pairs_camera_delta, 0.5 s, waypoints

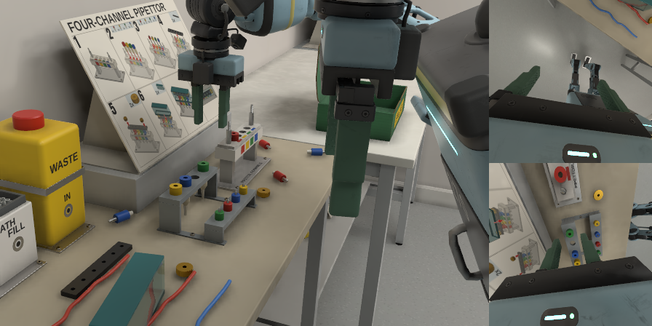R -63 -82 1086, -3 92 39, 93 16 -32, 38. L 77 3 467, -4 92 38, 10 -37 92, 110. Base. Camera 502, 4 -92 -38

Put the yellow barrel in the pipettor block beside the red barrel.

R: position x=-47 y=+57 z=-91 rotation rx=-0.2 ry=-0.4 rz=+0.2 | L: position x=+0 y=+0 z=+0 rotation rx=+0.1 ry=+0.0 rz=+0.0 | base forward=+0 left=+0 turn_left=+0.0
